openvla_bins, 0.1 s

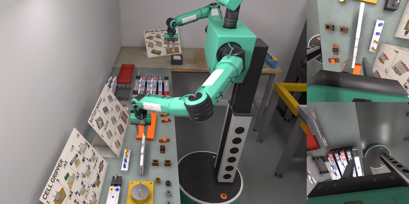R 142 -440 1961, 0 83 55, 100 2 -2, 26. L -69 173 1343, -1 83 55, -100 -4 3, 29. Base. Camera 1056, 1 -84 -55

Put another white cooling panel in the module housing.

128 128 128 128 128 128 60 131 136 131 129 126 128 66 128 128 128
